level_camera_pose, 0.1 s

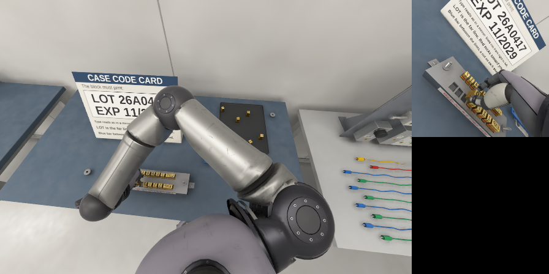R -257 561 140, 0 100 0, 9 0 100, 2, tips 13 29 105, 14 50 106, 5 37 55, -9 36 49. Base. Head -25 59. Camera 640, 0 86 51, 100 0 0
R436640285500600500509500600002t500500500i500500500m500500500r500500500 B500500500 E500500

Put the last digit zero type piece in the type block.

R436641285500600501510499599000t501509497i501491497
